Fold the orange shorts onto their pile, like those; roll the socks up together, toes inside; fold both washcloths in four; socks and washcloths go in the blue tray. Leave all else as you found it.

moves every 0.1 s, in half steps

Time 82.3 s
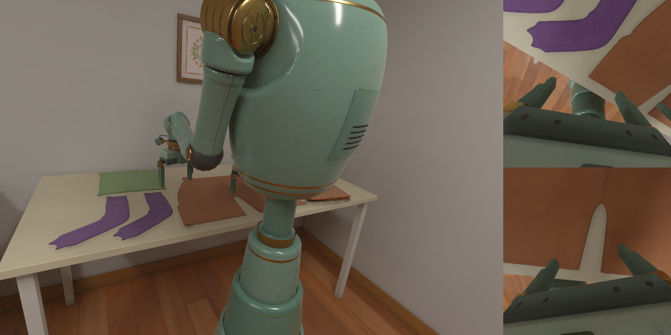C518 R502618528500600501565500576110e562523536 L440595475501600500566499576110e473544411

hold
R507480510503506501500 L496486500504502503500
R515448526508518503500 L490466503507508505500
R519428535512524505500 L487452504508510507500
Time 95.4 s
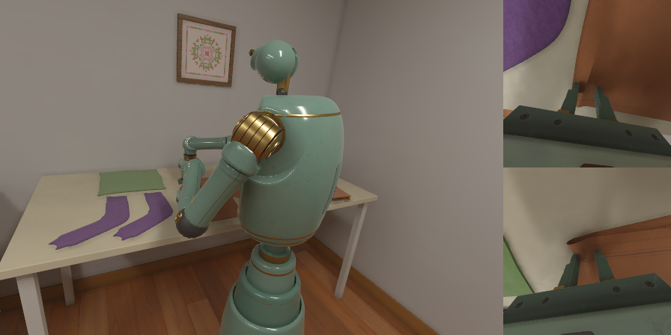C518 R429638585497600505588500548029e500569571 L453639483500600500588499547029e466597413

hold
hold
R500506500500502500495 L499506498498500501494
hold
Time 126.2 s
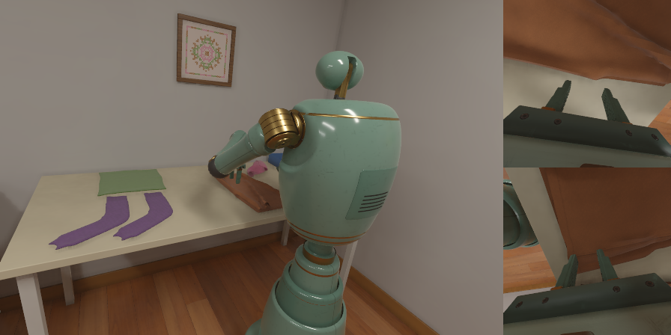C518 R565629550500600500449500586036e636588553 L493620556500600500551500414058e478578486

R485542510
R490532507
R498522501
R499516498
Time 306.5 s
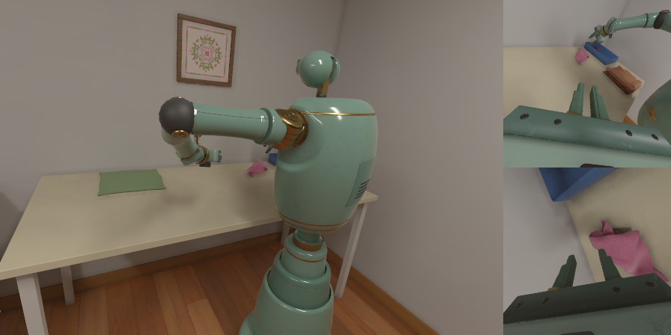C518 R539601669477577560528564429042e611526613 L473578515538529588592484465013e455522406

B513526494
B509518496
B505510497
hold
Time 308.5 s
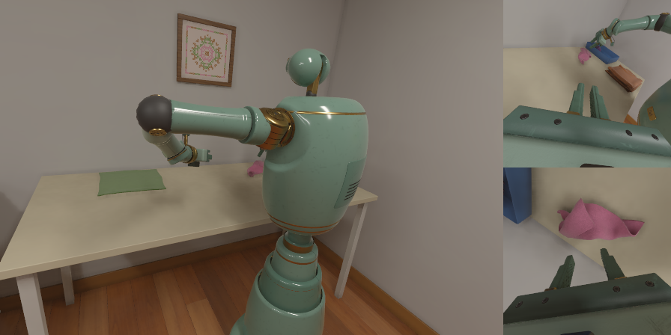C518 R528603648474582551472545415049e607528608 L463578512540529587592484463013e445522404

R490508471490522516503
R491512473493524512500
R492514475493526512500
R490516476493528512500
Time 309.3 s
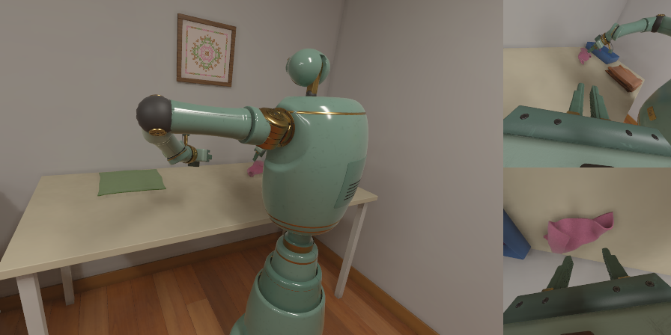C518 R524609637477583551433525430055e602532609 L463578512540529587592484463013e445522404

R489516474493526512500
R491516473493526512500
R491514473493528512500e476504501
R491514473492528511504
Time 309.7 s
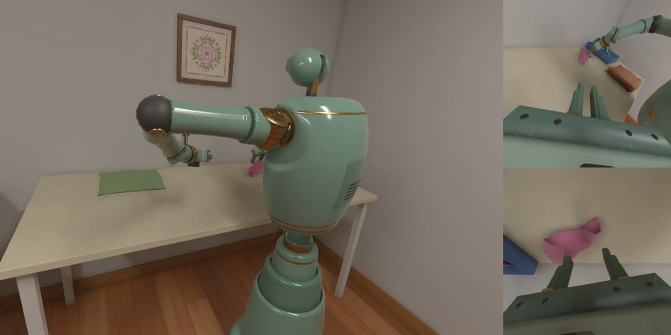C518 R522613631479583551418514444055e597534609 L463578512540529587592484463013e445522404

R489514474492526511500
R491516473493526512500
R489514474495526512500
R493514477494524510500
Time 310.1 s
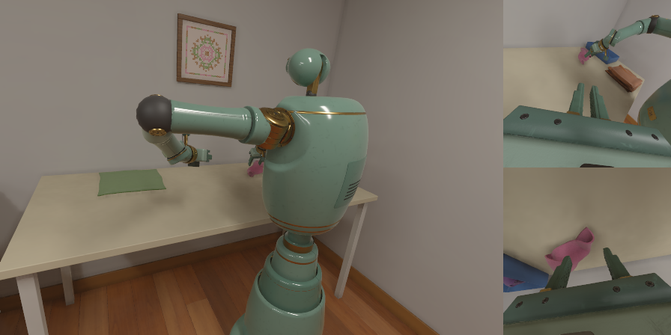C518 R520616626482584551409505459059e592536609 L463578512540529587592484463013e445522404

R495508485495516507500
hold
hold
hold
hold
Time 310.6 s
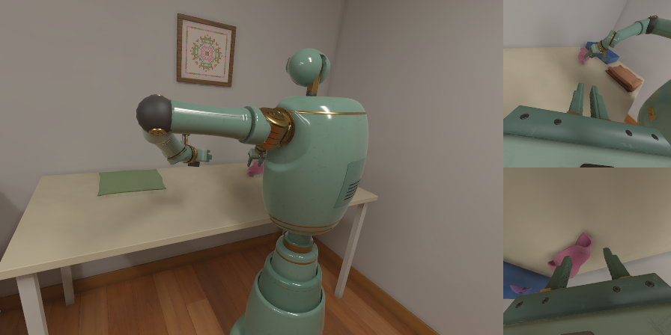C518 R519617624483585550405500468059e591537608 L463578512540529587592484463013e445522404

L503496501501500497500
L504492503501498493500
L505488506498498487500
L507484510500498482500
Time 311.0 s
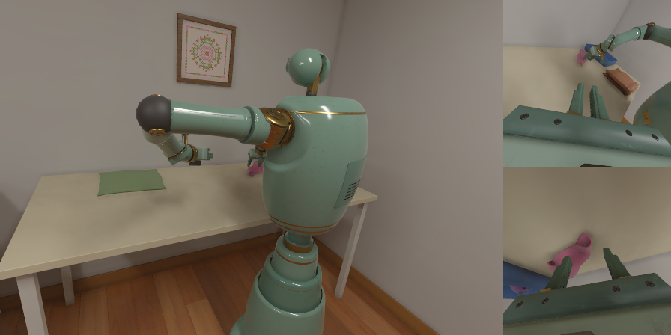C518 R519617624483585550405500468059e591537609 L463577513541527587591479464013e445522404

L507478514500496478500
L508474516499496471500e493494512
L509468518501496466500e493494517
L506462522501494462500e493498517
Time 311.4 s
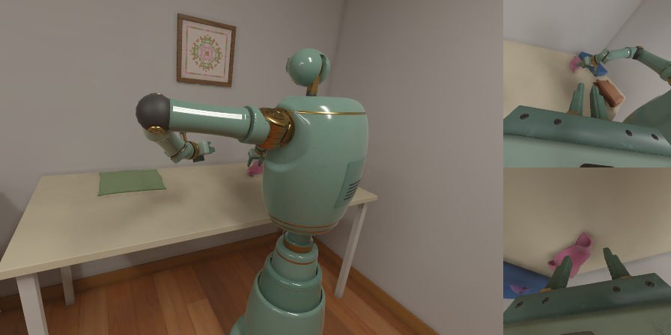C518 R519617624483585550405500468059e591537609 L465570517543517589584457467013e444521407

L507458523501494457500e492498520
L506456526501494453500e492500520
L502450530501492448500e491500522
L497448530502492445500e491498522
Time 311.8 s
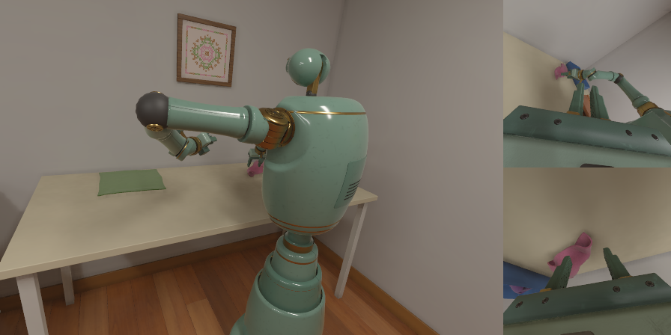C518 R519617624483585550405500468059e591537609 L465560524541501591564429471013e442521412

L492444533504492440500e490500525
L486444536504490436500e490502529
L478446537505490433500e490508529
L471448536505488428500e491510531
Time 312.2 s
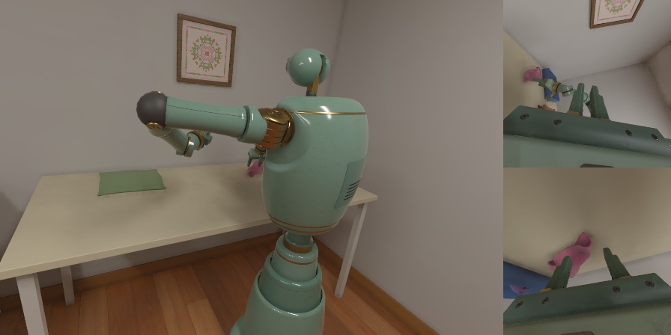C518 R519617624483585550405500468059e591537609 L462548532529480594525407472013e440521418

L466454535504488427500e492508533
L459460535504488427500e492506533
L453468536505486424500e492508538
L448478535506482421500e493514539
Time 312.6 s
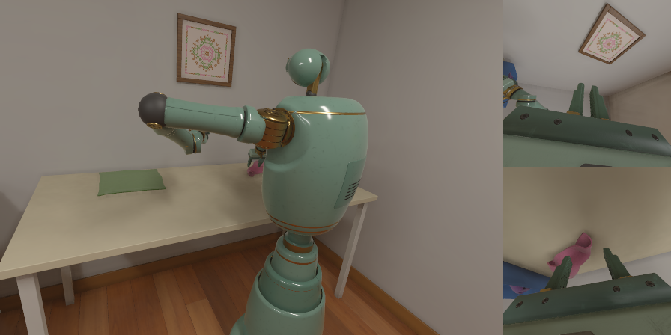C518 R519617624483585550405500468059e591537609 L452541540504467594473409469013e438522426

L444492532506482421500e493512541
L443504528505480420500e494514538
L442516526506478417500e495518540
L443526521509476413500e496522538
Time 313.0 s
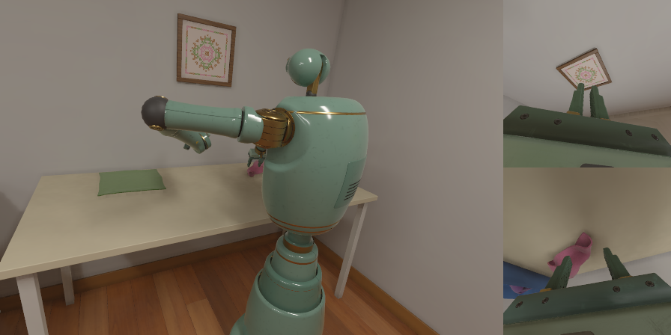C518 R519617624483585550405500468059e591537609 L440542547470471591431441458013e436525434

L447532515512476412500e497522535
L451538509516474410500e499526534
L457546503520472405500e501526538
L469556500520470405500e502530535
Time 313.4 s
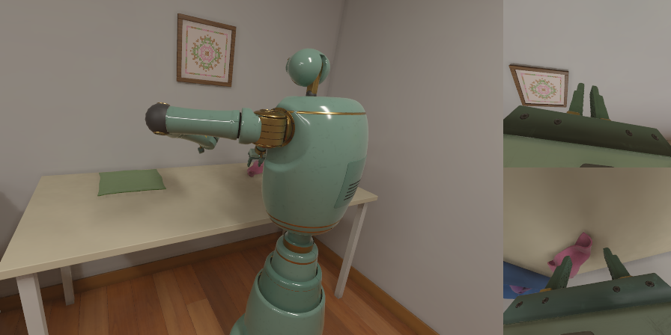C518 R519617624483585550405500468059e591537609 L431550548442489581419495441013e436530442

L481564494520468410500e502532532
L492570488518466413500e505536529
L506576486516464414500e506538526
L521576483511464419500e507534528
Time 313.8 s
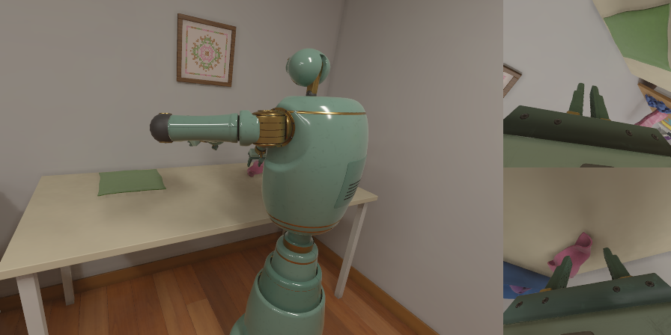C518 R519617624483585550405500468059e591537609 L430567546427528562459554427013e437538448

L533574481508464425500e506530526
L543572479505466428500e509532522
L551566477502466432500e510532520
L557556476499468438500e510530520
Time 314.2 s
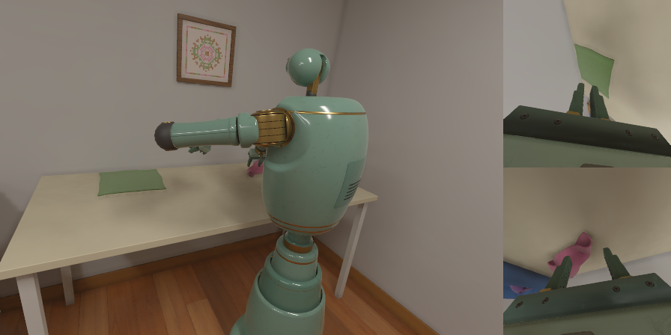C518 R519617624483585550405500468059e591537609 L440582541437563545511565425013e439545452

L562548476494472443500e509528518
L565542477493474445500e510528515
L565534477491476451500e512526514
L562526476491478455500e511524513
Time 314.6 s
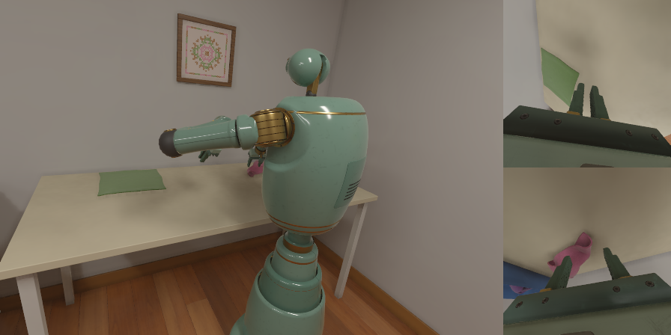C518 R519617624483585550405500468059e591537609 L452590537456584533545552427013e441551456

L560520477491480460500e510522511
L555514480490484467500e510520511
L548508481490486471500e509516509
L543506483491488473500e508516507
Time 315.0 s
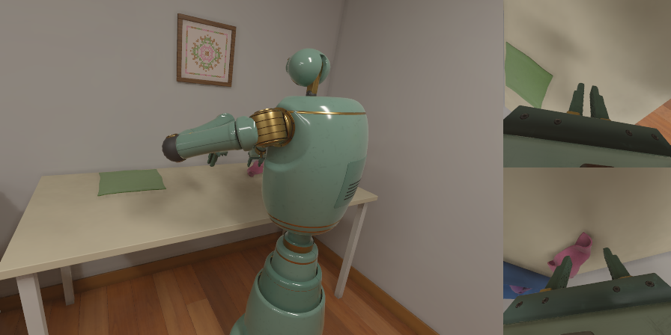C518 R519617624483585550405500468059e591537609 L465593532479595521567530433013e443556458

L536504487493490477500e507514505
L530502488493494481500e504510505
L523500489494496487500e504508505
L517498494496496491500e504506503
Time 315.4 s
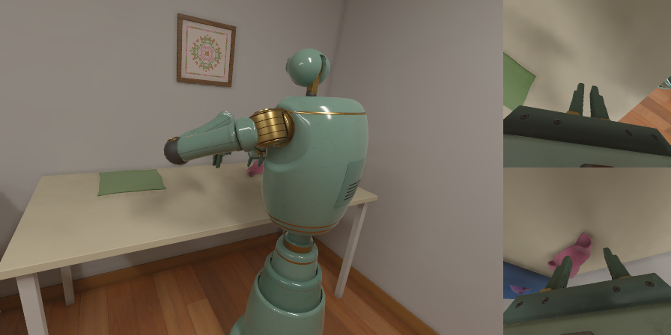C518 R519617624483585550405500468059e591537609 L471594530489598516573519435013e444558459

L510498497
L504500498499500498500
hold
hold
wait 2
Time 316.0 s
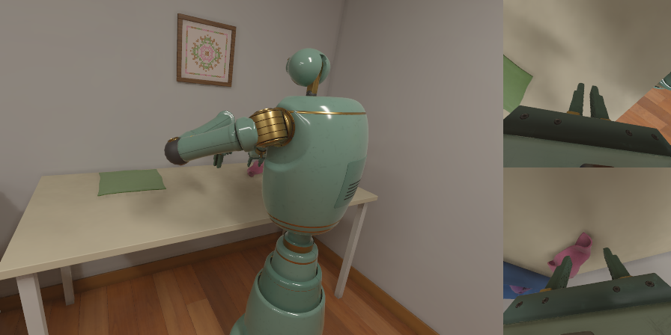C518 R519617624483585550405500468059e591537608 L472594529491598515574517435013e445558459

R502516508488498495500
R501530520476498492500
R501534524471498490500
R500532522471496490500
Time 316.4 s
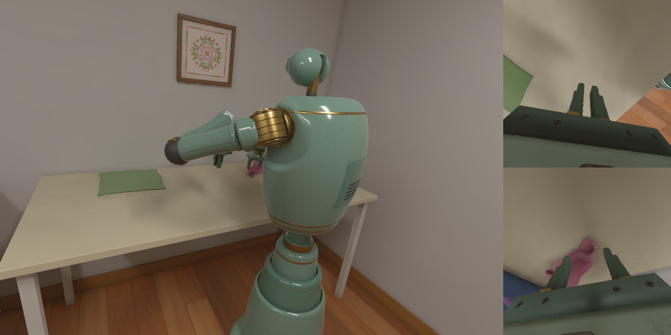C518 R519624628488593534406501466059e589538608 L472594530491598515574517435013e445558459

R500532522472496489500
R501530520476498492500
R500528513484498495500
R499526507
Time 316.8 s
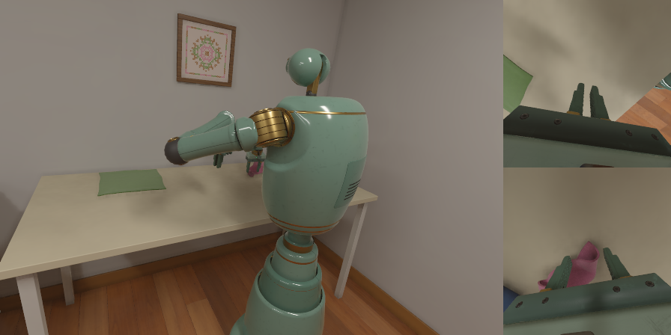C518 R519630631493598520407500464059e585541607 L472594530491598515574517435013e445558459

R500528504
R499528503501500502500
R499528503
R500526504
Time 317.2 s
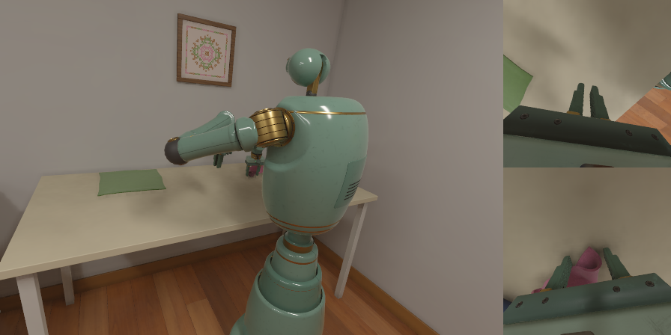C518 R518637632493598519407500464059e582545606 L472594529491598515574517435013e445558459

R501516502
R500504500
hold
hold
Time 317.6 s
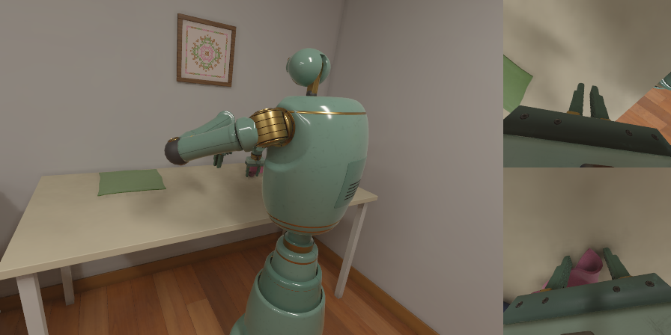C518 R518638633493598519407500464059e582546606 L472594529491598515574517435013e445558459

R500504500500500500493
hold
hold
hold
R497504499500500500494
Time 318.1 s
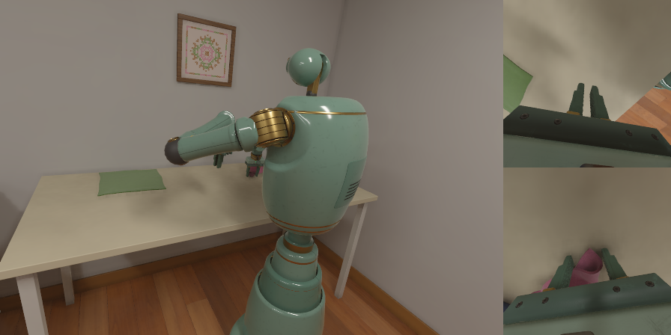C518 R518638633493598519407500464053e582546606 L472594529491598515574517435013e445558459

hold
hold
hold
R499504498500500500492
hold
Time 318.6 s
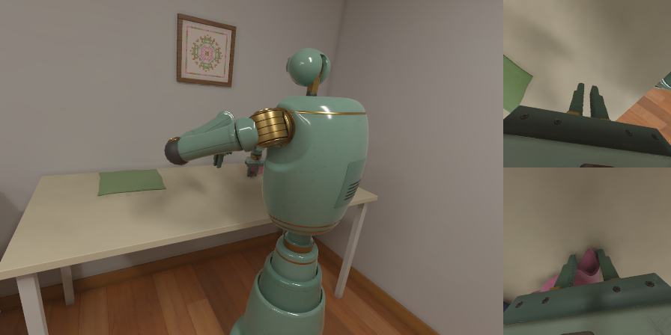C518 R518638632493598519407500464038e582546606 L472593529491598515574517435013e445558459

hold
hold
R497504499500500500496
hold
hold
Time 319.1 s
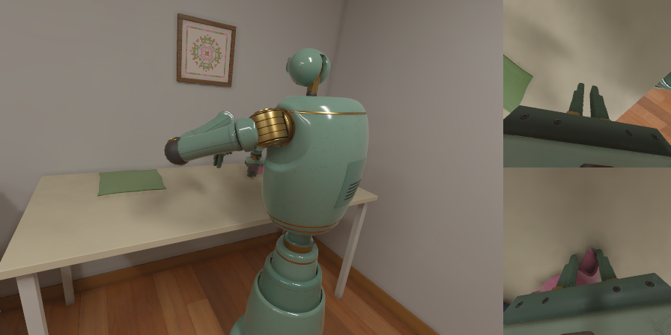C518 R518638632493598519407500464034e581546606 L472593529491598515574517435013e445558459

R499504498500500500494
hold
hold
hold
R499504498500500500495
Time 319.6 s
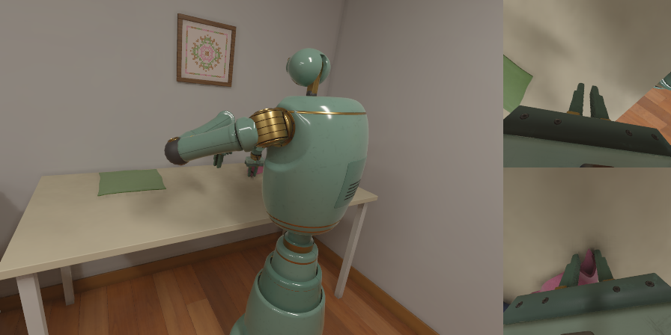C518 R518638632493598519407500464027e581546606 L472593529491598515574517435013e445558459

R497504499
hold
hold
R499504498500500500494
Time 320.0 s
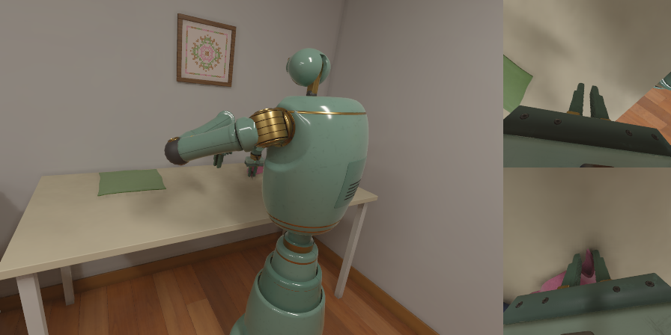C518 R518638632493598519407500464022e581546606 L472593529491598515574517435013e445558459

hold
hold
hold
R499504498500500500495
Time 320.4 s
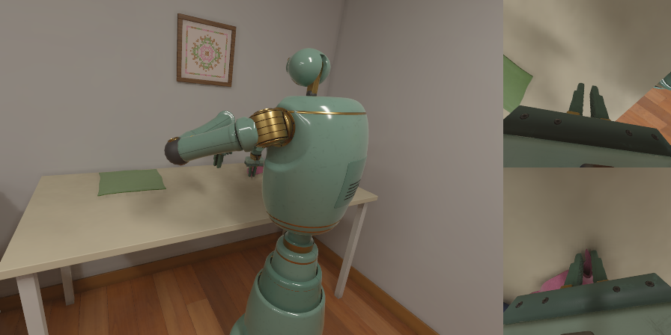C518 R517638632493598519407500464011e581546606 L472593529491598515574517435013e445558459

hold
hold
hold
R500504500500500500497
R499504498
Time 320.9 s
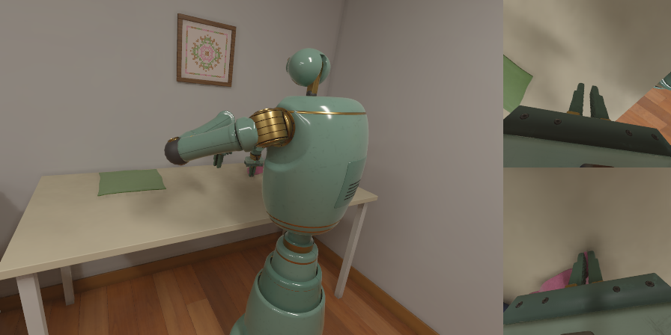C518 R517638632493598519407500464006e581546606 L472593529491598515574517435013e445558459

hold
hold
R500504500500500500495
hold
R500504500
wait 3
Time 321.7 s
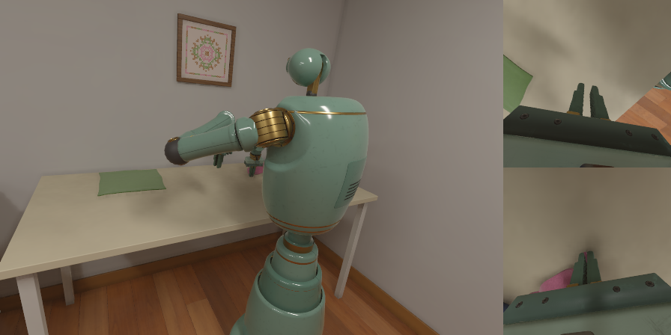C518 R517638632493598519407500464003e581546606 L472593529491598515574517435013e445558459

R500480491495502498500
R500456482487504497500e502470508
R501442479484504495500
R501440479484504495500 L501498497501500497503
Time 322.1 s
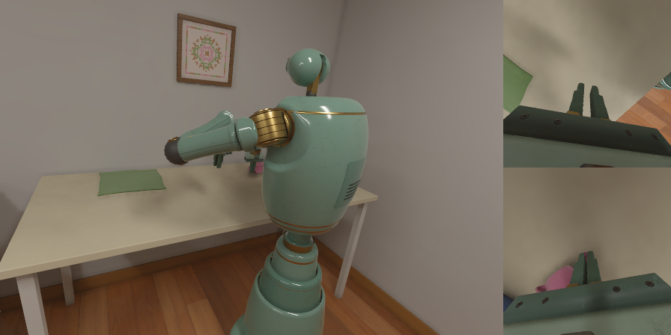C518 R517630629495599512406500466003e582541607 L472594529491598515574517435013e445558459

R502442477487506495500 L497496495503500496500
R503448474490506494500 L494494492504500494506
R502448472490506494500 L493494490505500491500
R501448470490508494500 L493494490505500491504
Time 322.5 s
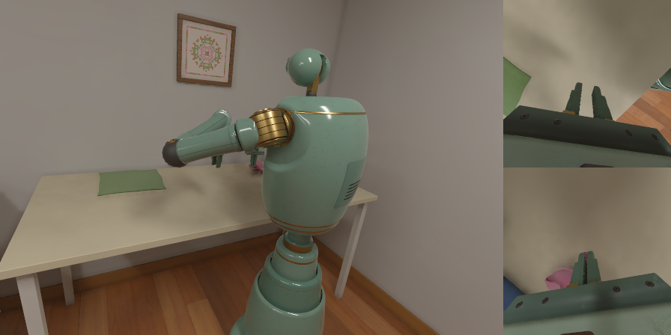C518 R517618623500600503404500471003e583535608 L470592528497598518575514436024e444559455

R501448470491508495500 L494492492505500491500
R502450472491506495500 L494492492505502491504
R504450471490506494500 L493492490505502491500
R503448470490508494500 L493492490505500491504
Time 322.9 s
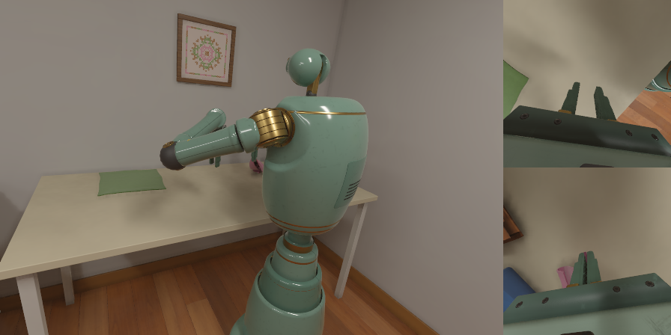C518 R518608617503600497403502475003e584530608 L469591526503598521575512435028e444560450

R501450470491508495500 L491494491505500493500
R502450472491506495500 L491494491505500493504
R502450472490506494500e495468498 L494492492505500491500
R501450470490506494500e496468497 L494492492505502491504
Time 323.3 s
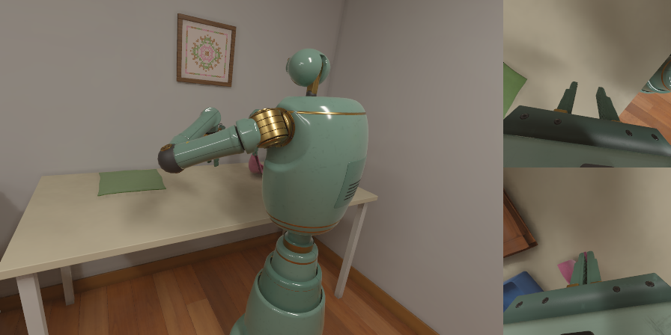C518 R518596610506599490402504481003e584524608 L467589525510596525576509436040e443561446

R501450470491506495500e496470497 L493494490505502491500
R501450470491508495500 L493494490505500491503
R495450467494514501500 L492494493505494488500
R489448463495522509500 L489496496505490484504
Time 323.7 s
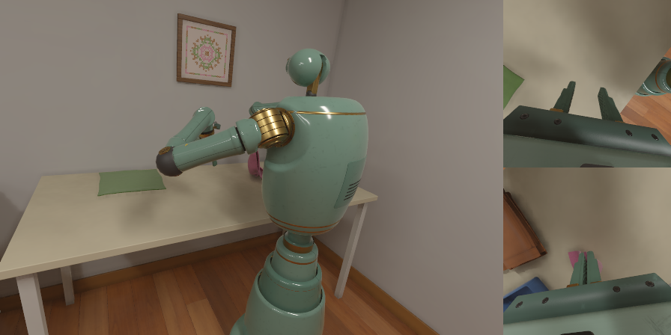C518 R517585603505599484401503489003e585518608 L465588523517594529578505438047e444562441

R486450462497524513500 L489498496507488483500
R486450462495524513500 L487498497507488483503
R486450462495524513500 L487498497507488483500e510516479
R485450465495524513500 L488498499507486483503
